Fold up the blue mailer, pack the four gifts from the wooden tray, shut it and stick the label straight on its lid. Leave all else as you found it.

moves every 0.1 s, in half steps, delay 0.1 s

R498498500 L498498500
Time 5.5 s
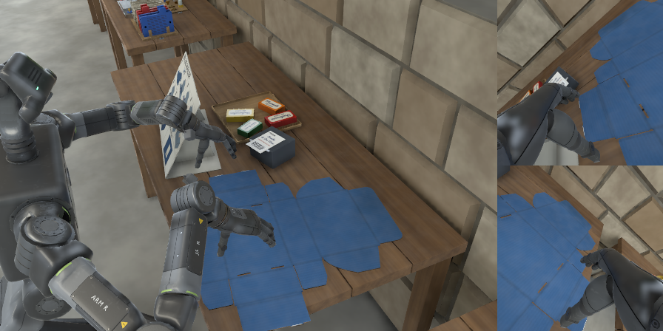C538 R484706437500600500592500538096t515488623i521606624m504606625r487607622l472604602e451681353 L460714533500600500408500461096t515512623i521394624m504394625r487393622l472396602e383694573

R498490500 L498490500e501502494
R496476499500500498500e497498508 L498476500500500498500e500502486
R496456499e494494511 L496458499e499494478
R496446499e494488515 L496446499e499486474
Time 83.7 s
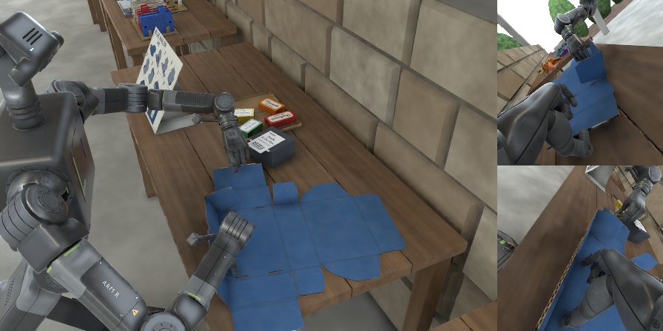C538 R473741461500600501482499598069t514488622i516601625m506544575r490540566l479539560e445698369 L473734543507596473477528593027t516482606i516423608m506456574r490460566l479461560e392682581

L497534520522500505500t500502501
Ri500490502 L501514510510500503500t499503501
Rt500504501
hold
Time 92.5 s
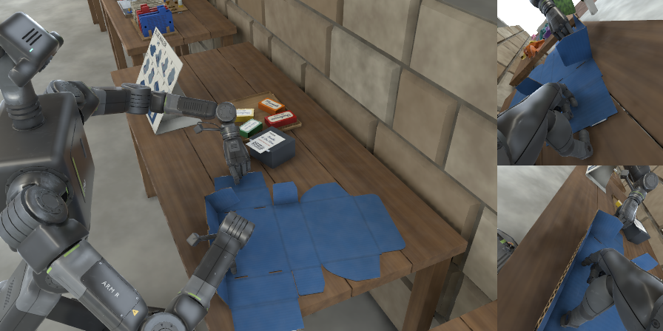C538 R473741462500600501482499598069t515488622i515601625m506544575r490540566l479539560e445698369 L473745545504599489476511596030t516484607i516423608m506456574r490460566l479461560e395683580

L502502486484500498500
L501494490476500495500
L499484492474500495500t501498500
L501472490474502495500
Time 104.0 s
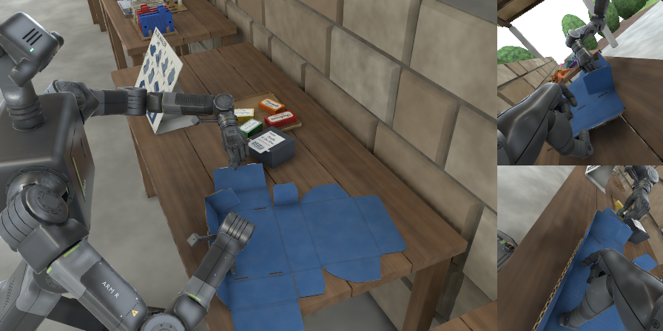C538 R473741461500600502482498598067t518489622i515599625m506544575r490540566l479539560e445698369 L474728538511590457478544587029t516483607i516423608m506456574r490460566l479461560e392685580

Lt501500500
Rt500502500i500498501
Ri501497501 Lt501501500
Ri501496501
hold
Ri501495501
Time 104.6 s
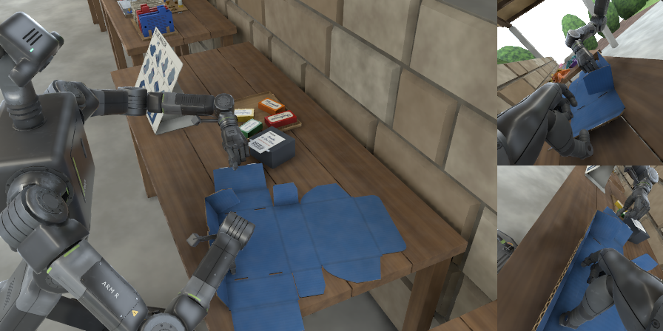C538 R473741461500600502482498598067t518489622i516598625m506544575r490540566l479539560e445698369 L474728538511590457479544587029t516484607i516423608m506456574r490460566l479461560e392685580

hold
Ri500494502
Rt499503501
Ri500493502
Ri500494501
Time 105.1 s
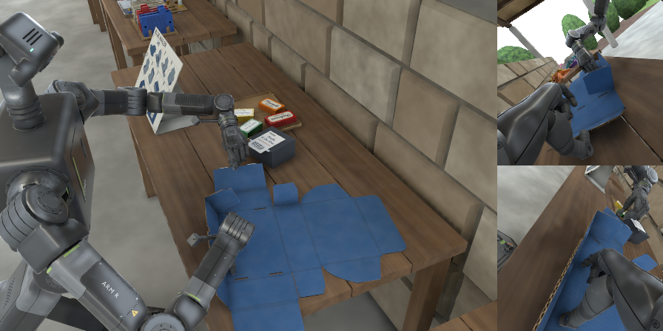C538 R473741461500600502482498598067t517489622i515597626m506544575r490540566l479539560e445698369 L474728538511590457479544587030t516484607i516423608m506456574r490460566l479461560e392685580

Ri500495501
Rt499503500i500496500
Ri501497500
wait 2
Ri501496501
hold
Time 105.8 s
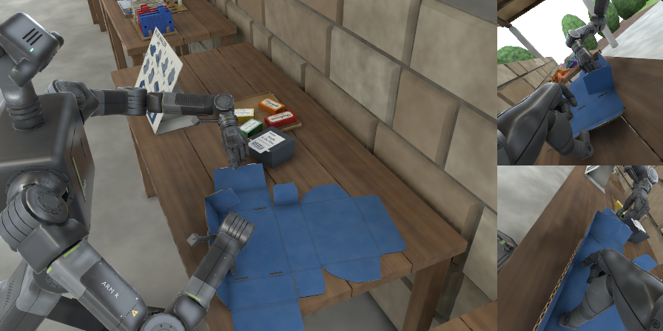C538 R473741461500600502482498598067t517489622i515598625m506544575r490540566l479539560e445698369 L474728538511590457479544587030t516484607i516423608m506456574r490460566l479461560e392685580

Ri501495502 Lt500499500
Ri501494502
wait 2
Ri501495501
Ri501496501
Ri501497501
Ri501497500 Lt501500499
Ri501498500
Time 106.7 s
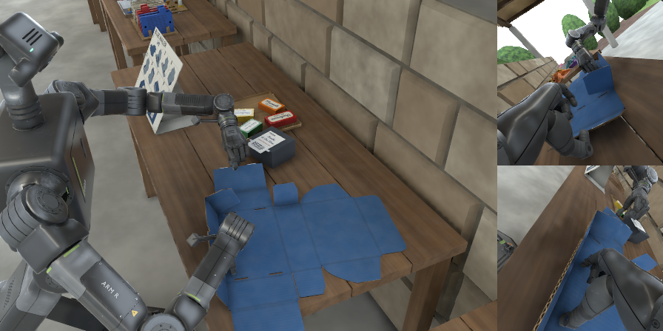C538 R473741461500600502482498598067t517489622i515597626m506544575r490540566l479539560e445698369 L473728538511590457478544587029t516484607i516423608m506456574r490460566l479461560e392685580

Ri501499500
hold
hold
L500516500506502503500e506492503
Rt498503500 L499528510515502506500e508490503
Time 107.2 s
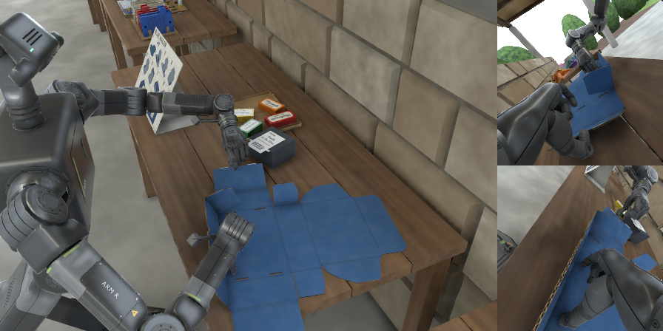C538 R473741461500600502483498598067t517489622i516598626m506544575r490540566l479539560e445698369 L474728538511590457479544587029t516484607i516423608m506456574r490460566l479461560e392685580

L498532518521500507500
Rt498503501 L497532520525500507500
L499538520529500508500
L500546518531500508500t499501500
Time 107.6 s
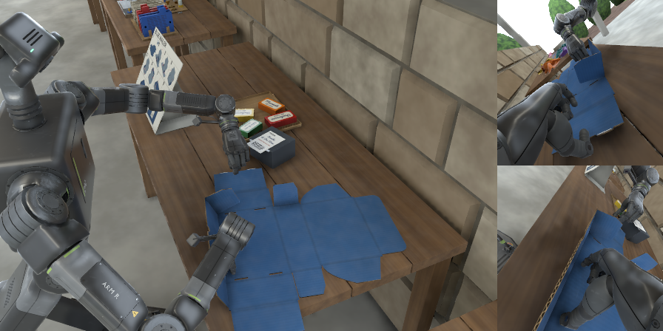C538 R473741461500600502483498598067t517489622i516599626m506544575r490540566l479539560e445698369 L473735542506596473477528593029t517483607i516423608m506456574r490460566l479461560e393683581

L499532510520500505500
L501512504508500501500
hold
Rt498502500i500497501
